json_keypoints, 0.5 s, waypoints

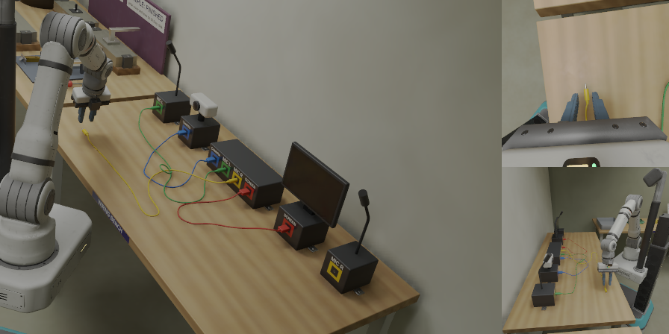R -20 565 62, -20 23 -95, 73 69 1, 25. Base. Camera 636 -1169 1027, -5 87 -49, 97 17 20
{"arm": {"points": [4.6, 538.0, 176.5, -36.1, 549.7, 62.0, -3.4, 580.6, 62.4]}, "base": [0.0, 0.0, 0.000]}

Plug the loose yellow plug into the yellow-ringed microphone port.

{"arm": {"points": [7.7, 537.9, 128.1, -33.3, 548.6, 13.6, -1.4, 580.3, 13.9]}}
